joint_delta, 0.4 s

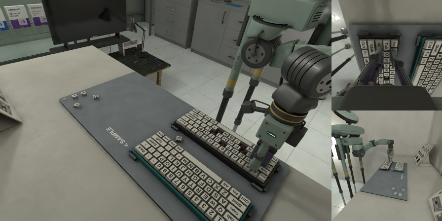R joints -98 102 79 119 -106 -93 -120, 554 249 54, 0 0 -100, 99 14 0, 20. Torso joints 618. Camera 949 334 440, -51 -59 -62, -79 60 8

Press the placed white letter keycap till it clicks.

R500502495499496496500511
